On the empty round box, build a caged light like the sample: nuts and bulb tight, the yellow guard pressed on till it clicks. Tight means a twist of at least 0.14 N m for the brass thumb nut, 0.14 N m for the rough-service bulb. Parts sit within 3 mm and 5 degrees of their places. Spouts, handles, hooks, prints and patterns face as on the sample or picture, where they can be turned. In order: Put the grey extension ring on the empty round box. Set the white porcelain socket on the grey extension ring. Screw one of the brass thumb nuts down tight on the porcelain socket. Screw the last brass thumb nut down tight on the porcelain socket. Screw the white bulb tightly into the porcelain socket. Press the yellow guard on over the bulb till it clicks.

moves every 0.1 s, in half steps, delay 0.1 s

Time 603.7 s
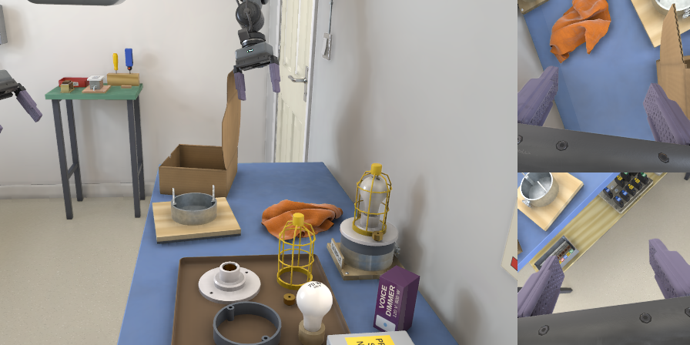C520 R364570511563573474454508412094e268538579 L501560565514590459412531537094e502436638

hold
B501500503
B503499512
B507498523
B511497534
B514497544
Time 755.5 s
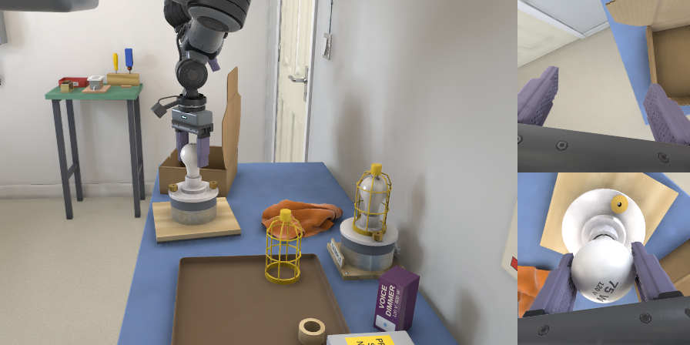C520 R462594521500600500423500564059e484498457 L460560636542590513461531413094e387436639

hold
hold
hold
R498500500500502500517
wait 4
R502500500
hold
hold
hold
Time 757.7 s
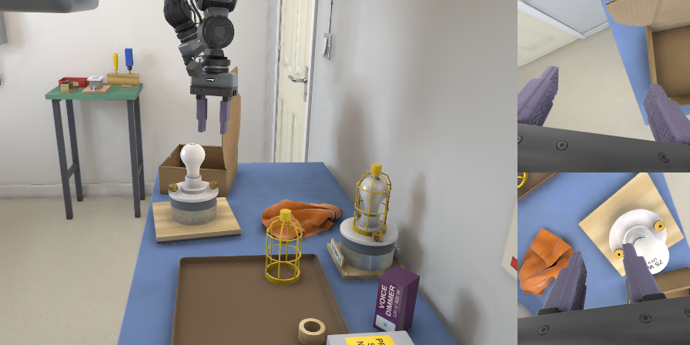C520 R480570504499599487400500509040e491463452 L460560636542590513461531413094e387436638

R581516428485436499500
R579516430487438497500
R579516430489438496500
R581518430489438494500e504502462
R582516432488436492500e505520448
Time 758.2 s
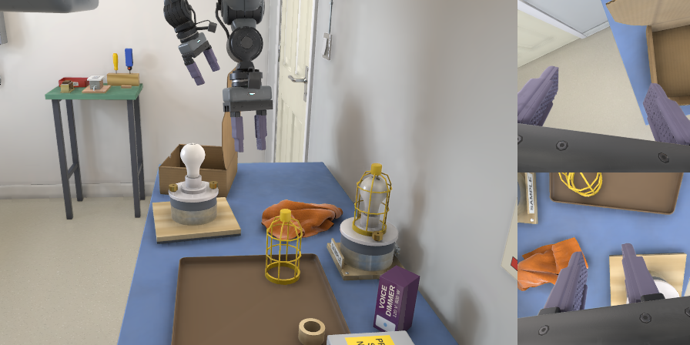C520 R502575484512597478413500450040e492460444 L460560636542590513461531413094e387436639

R580516434488436492500e504532432
R582518433490438490500e501530426
R580518436493438487500e496526413
R574526443495436487500e488538404 Le500500500
R563534452495438487500e480550404
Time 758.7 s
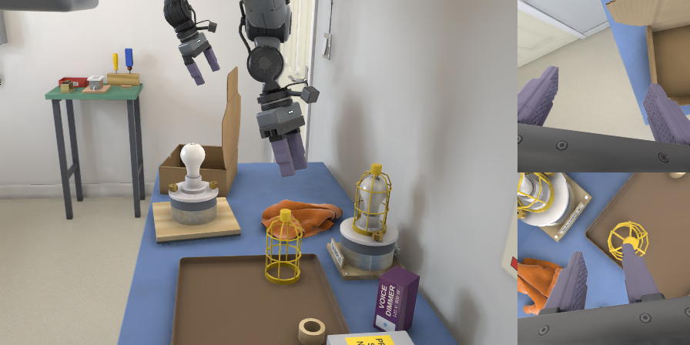C520 R524581467534593484457500410040e491468422 L460560636542590513461531413094e388436639

R539540471496454491500e482546436
R516536490499472494500e489530468
R505522503501486496500
R500508502
hold
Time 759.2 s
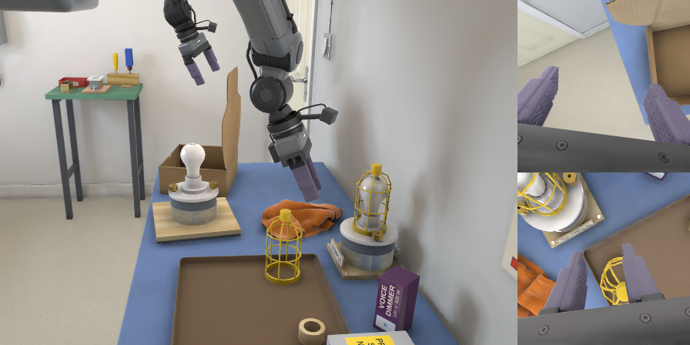C520 R530588463542591491480500402040e488476413 L460560636542590513461531413094e387436639

hold
hold
hold
R496500501500494500500
R490498500500486500500e493502477
R485498497500478500500e486508464
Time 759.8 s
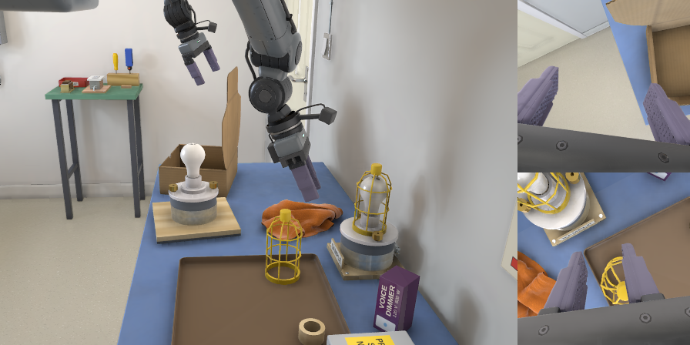C520 R529588463542591494485500401040e488476411 L460560636542590513461531413094e387436639

R481498498500472502500e485502458
R479496498500470502500e482502455
R477494497500468500500e478506454
R477496497500466500500
R477496499500466500500
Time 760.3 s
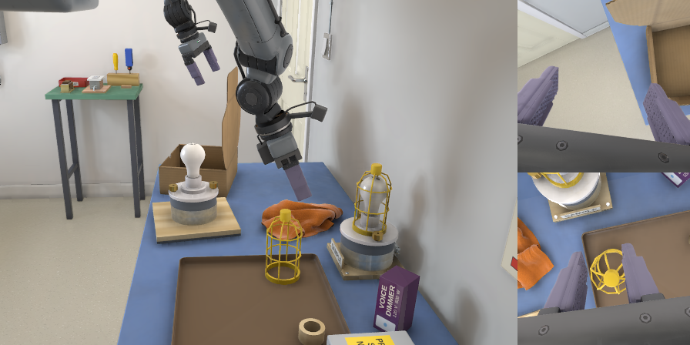C520 R523587462541591506515500401040e483476399 L460560636542590513461531413094e387436639

R477494499500466500500e480496461
R477496497500468502500e475506458
R481500498500470502500e478506464
R484504499500472500500e481506469
R492508500500478500500e486512481
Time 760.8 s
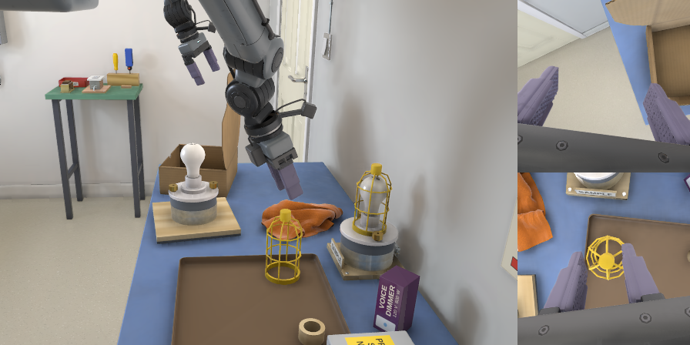C520 R517586462537591518543500410040e477477390 L460560636542590513461531413094e388436639

R496514501500488500500e492514490
Re495512495
R500502500500498500500
hold
hold
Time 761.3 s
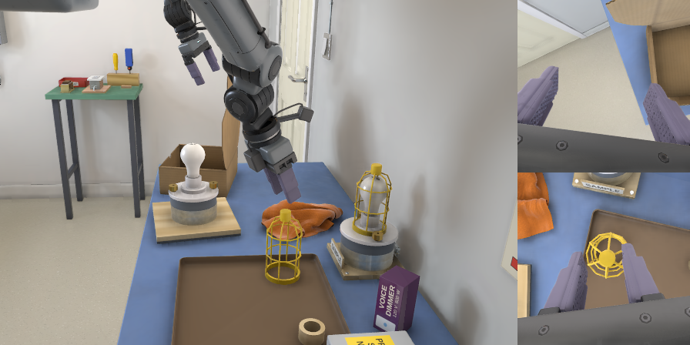C520 R517588462536591520549500413040e476479388 L460560636542590513461531413094e387436639

R502518500
R502534498502502500500
R498538500
R500536500
R500532500
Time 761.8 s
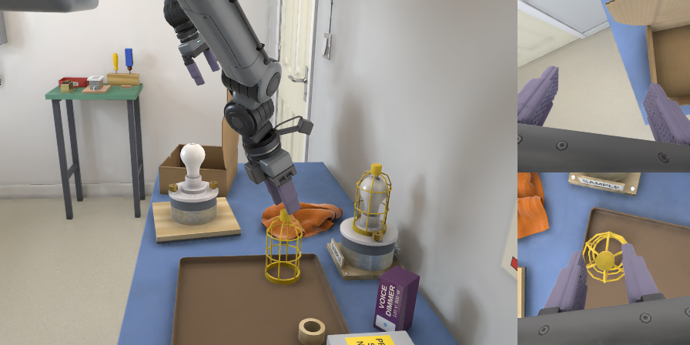C520 R517596462536591520548500412040e476484390 L460560636542590513461531413094e387436639

R500526498
R500516500
hold
hold
R500498498500500500460
hold
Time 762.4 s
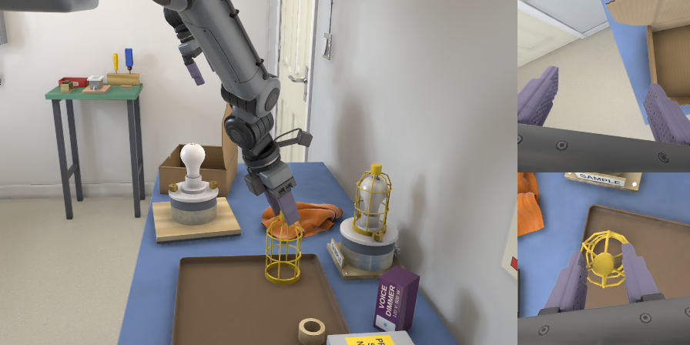C520 R517599462536591520548500412040e476486391 L460560636542590513461531413094e387436639

R500500500
hold
hold
hold
hold
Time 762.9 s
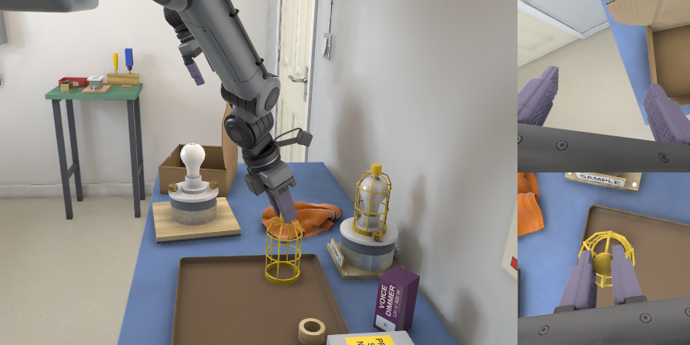C520 R517599462536591521548500412021e476486391 L460560636542590513461531413094e387436639

hold
R500480500
R498456500500498500500e499470488
R497428507500492500500e499454484
R490412512500488500500e496446480
R480406523500486500500e497446484
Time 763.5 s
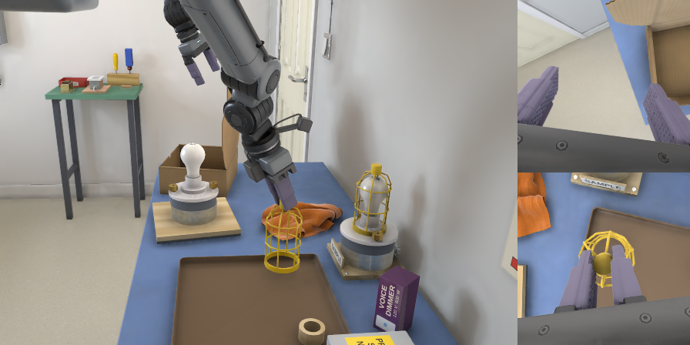C520 R516588463536591522552500414020e475477387 L460560636542590513461531413094e387436639

R468408533500484500500e497454495
R459418548500484500500
R451428557500484502500
R443442567500484502500
R438450573500486500500
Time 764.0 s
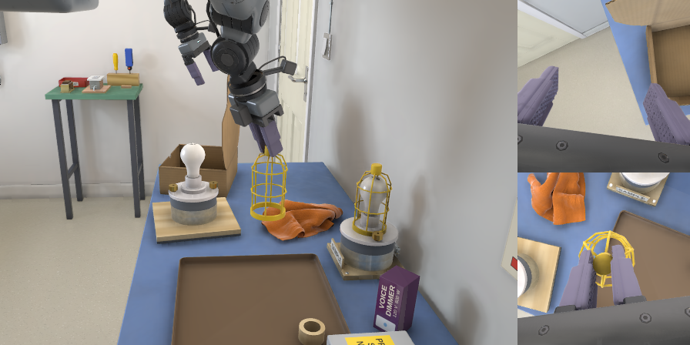C520 R505565475531591527564501423020e478467390 L460560636542590513461531413094e387436638

R436456573500486500500
R435458571500486500500e537474568
R436458573500486500500e535470576
R434458573500486500500e532468585
R436458573500486500500e527466590
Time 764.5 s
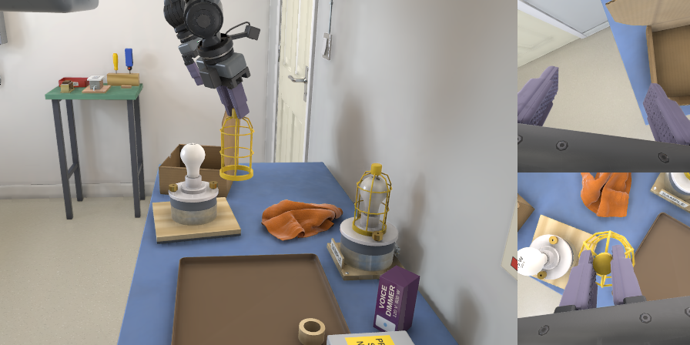C520 R487553495528591531574500432020e487459410 L460560636542590513461531413094e387436639

R436458573500486500500
R435458571500486500500
R435460571500486500500
R437470571500486502500
R442484563500486502500
